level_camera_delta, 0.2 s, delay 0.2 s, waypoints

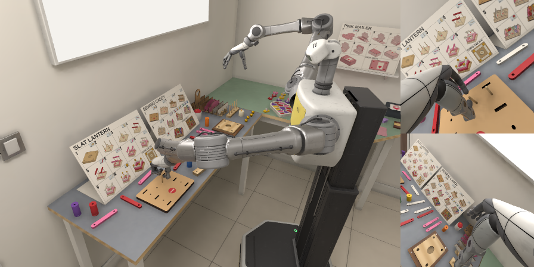R 219 503 1583, 0 100 0, -99 0 16, 104, tips 9 -10 133, 25 112 135, 7 113 135, -11 113 131. L -171 860 1000, -4 100 4, 86 5 -50, 6, tips 17 -34 122, 18 -67 123, 7 -47 80, -11 -43 71. Base. Camera 1720, 1 52 85, 100 -2 0

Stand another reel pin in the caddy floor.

R500500500500500500500 L546476530499500500499t500500500i500500500m500500500r500500500 B500500500
